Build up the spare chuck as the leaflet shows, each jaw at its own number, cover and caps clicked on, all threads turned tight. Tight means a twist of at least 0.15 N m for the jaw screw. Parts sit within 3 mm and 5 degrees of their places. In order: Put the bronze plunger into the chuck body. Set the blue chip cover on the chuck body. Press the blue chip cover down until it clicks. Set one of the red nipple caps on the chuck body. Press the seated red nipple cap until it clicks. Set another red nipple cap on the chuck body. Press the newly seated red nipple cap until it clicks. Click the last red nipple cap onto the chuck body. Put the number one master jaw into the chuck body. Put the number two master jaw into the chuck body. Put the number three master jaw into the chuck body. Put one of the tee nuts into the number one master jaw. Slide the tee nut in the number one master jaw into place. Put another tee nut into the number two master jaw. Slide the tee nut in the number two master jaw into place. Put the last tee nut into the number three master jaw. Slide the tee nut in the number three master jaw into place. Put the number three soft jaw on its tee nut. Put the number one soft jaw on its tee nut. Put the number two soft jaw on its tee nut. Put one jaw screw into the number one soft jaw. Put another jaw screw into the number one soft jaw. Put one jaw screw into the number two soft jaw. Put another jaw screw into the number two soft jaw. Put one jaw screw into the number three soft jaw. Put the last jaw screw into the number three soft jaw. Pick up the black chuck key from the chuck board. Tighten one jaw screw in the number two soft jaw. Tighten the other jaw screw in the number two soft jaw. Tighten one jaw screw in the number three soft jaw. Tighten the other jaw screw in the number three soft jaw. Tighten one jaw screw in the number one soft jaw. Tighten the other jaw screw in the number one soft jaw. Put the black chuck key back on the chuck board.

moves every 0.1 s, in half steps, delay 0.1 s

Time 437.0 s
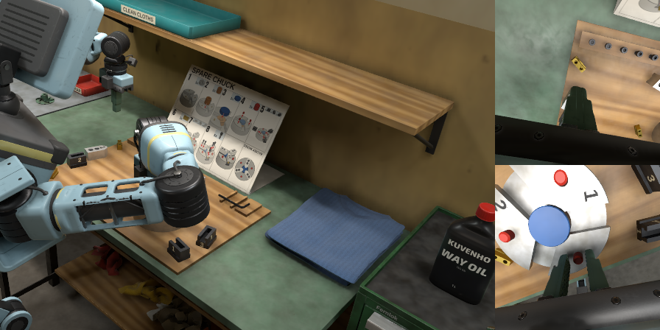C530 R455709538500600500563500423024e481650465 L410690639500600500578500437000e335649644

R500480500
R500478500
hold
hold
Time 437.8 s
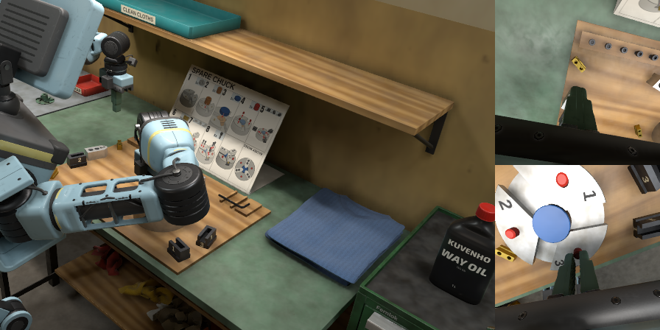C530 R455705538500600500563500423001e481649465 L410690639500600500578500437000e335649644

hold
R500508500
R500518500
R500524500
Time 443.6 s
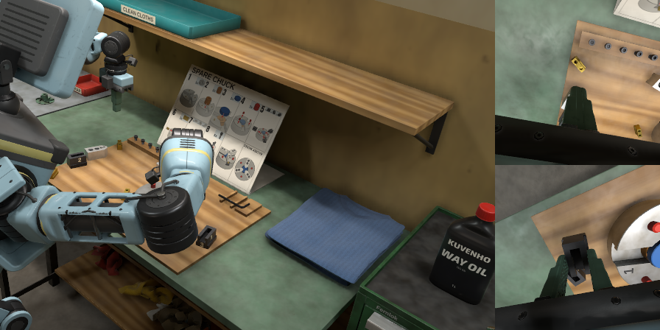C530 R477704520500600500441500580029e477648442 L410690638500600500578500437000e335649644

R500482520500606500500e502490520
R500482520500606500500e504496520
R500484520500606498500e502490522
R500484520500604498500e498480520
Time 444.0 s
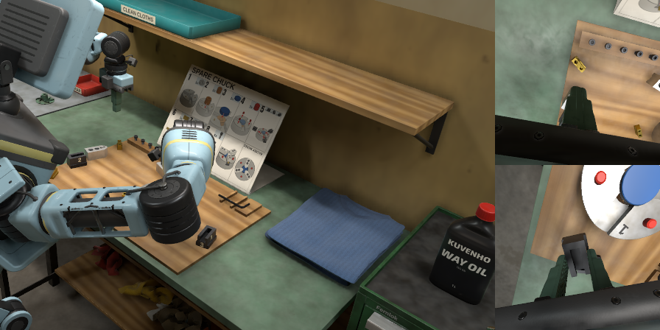C530 R477701525500600500517500599029e477645446 L410690638500600500578500437000e335649644

R500484520500600500500
R498486516500582500500
R500490512500560500500
R500494506500532500500
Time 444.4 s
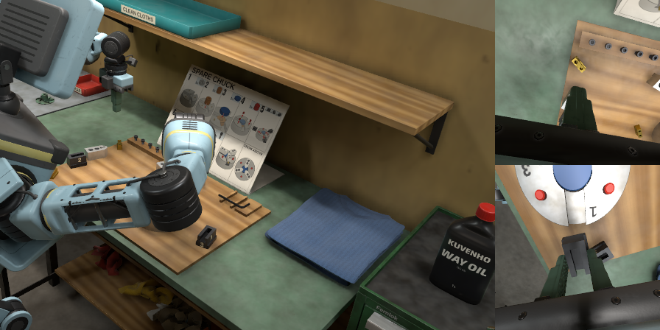C530 R477698528500600500574500567029e477642450 L410690639500600500578500437000e335649644

hold
hold
R500522498500500500500
R500546500
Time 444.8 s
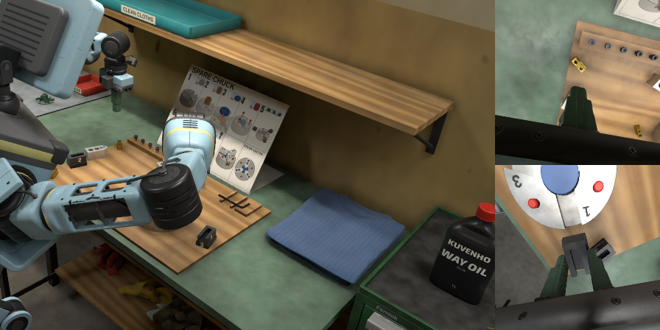C530 R477698529500600500580500560029e477641451 L410690639500600500578500437000e335649644

R498554502
R496542506e504508508
R496524504
hold
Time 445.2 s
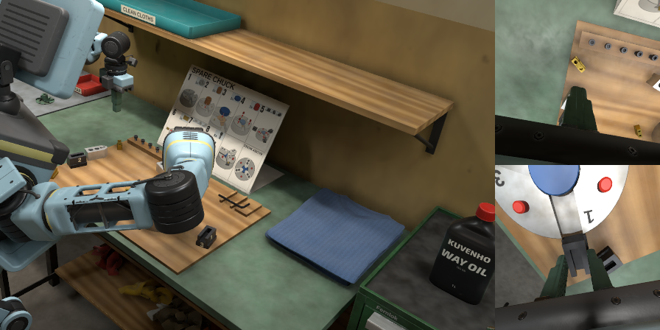C530 R477709530500600500580500560029e478645452 L410690639500600500578500437000e335649644

hold
hold
R500498502
R498498504
R498498504
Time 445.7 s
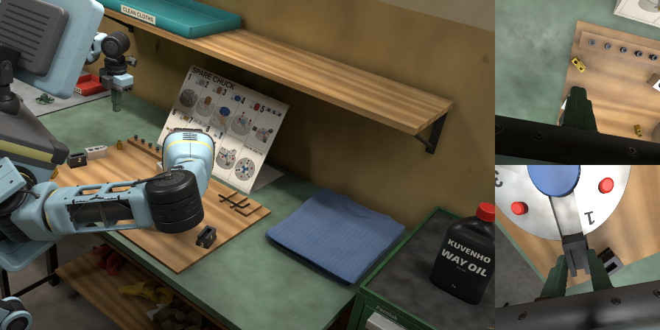C530 R477710530500600500580500560029e478645453 L410690639500600500578500437000e335649644

R498498504
hold
R498500502
R498502502
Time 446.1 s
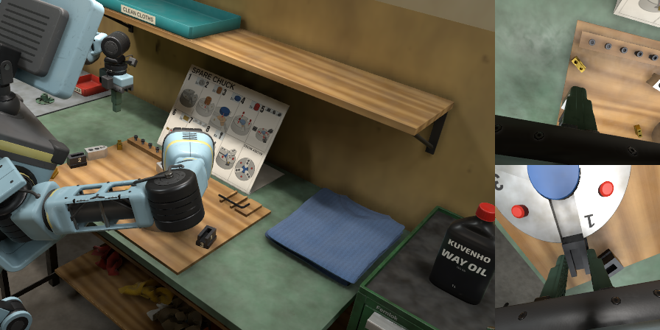C530 R476710530500600500580500560029e478645453 L410690639500600500578500437000e335649644

R496500502
R496498504
R494498508
R496498506
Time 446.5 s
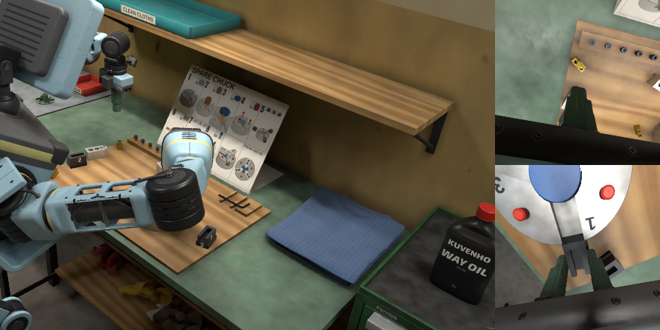C530 R476710531500600500580500560029e478645454 L410690638500600500578500437000e335649644

hold
hold
R488498514
R479498528
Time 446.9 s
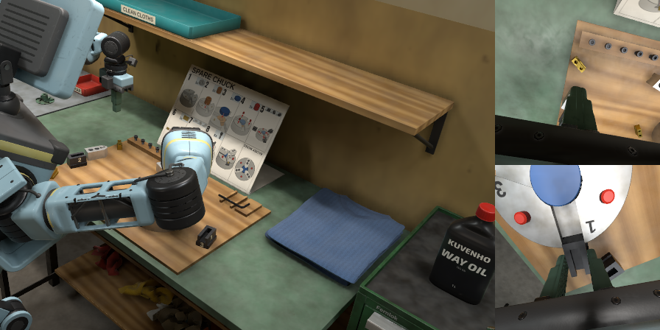C530 R475710532500600500580500560029e479645455 L410690638500600500578500437000e335649644

R473498537
R475498534
R479498528
R486498520
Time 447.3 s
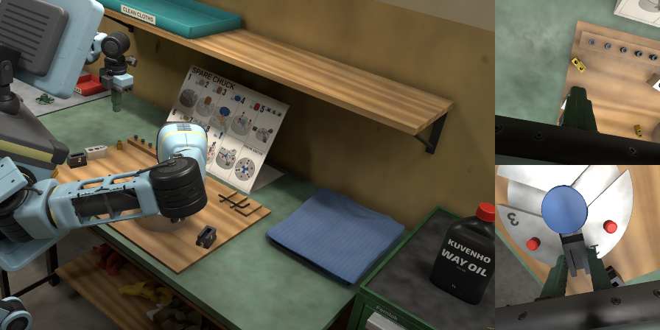C530 R470710539500600500580500560029e479643462 L410690639500600500578500437000e335649644

R492498510
hold
hold
R500500500502500500512
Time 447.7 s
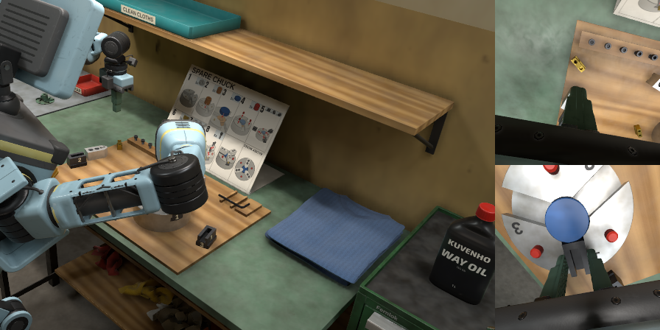C530 R468710541500600499580500560029e479643465 L410690638500600500578500437000e335649644

hold
hold
hold
hold
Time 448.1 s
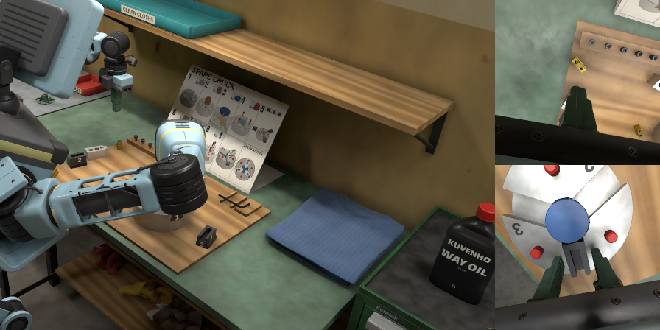C530 R468710541500600500580500560041e479643465 L410690639500600500578500437000e335649644

hold
hold
R500484500 L479514472500506500540
R504466496 L457528443500512500540
R518450476 L441538423500518500538
